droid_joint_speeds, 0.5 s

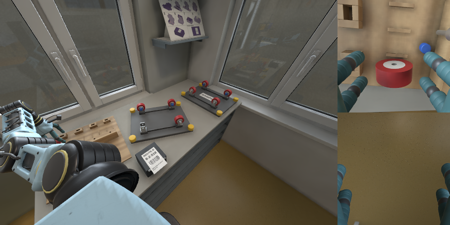R joints 53 92 -121 132 32 -45 56, 173 -338 573, 1 0 -100, 99 16 1, 112, tips 19 -66 131, 19 66 131, -19 66 131, -19 -66 131. L joints -54 52 95 40 58 -94 -7, -42 771 743, 14 -1 -99, -13 -99 0, 71, tips 18 44 131, 19 -43 131, -19 -43 131, -19 43 131. Torso joints 557. Base. Head 44 41. Camera 110 59 1266, 54 53 -65, 70 -72 0

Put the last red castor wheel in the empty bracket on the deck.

[0.00, 0.00, 0.00, 0.00, 0.00, 0.00, 0.00, 0.00, 0.000, 0.000, 0.000, 0.000, 0.000, 0.000, 0.000, 0.000, 0.000, 0.000, 0.000, 0.000, 0.12, 0.02, -0.12, -0.14, -0.02, 0.13, -0.07, 0.36, 0.000, 0.000, 0.000, 0.000, 0.000, 0.000, 0.000, 0.000, 0.000, 0.000, 0.000, 0.000, 0.000, 0.000, 0.000, 0.000, 0.00, 0.00]
